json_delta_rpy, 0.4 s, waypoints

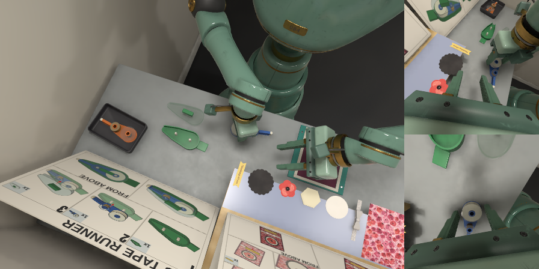R 380 -9 21, -1 1 -100, -75 -66 0, 57. L 423 126 103, 27 -61 -75, -91 -41 0, 40. Base. Camera 642 27 746, -25 -16 -95, -50 87 -1

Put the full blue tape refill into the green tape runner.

{"right": {"position": {"x": -0.2, "y": 0.4, "z": 0.2}, "grip": 0.31}, "base": {"forward": -0.1, "left": 0.1, "turn_left": 0.0}}
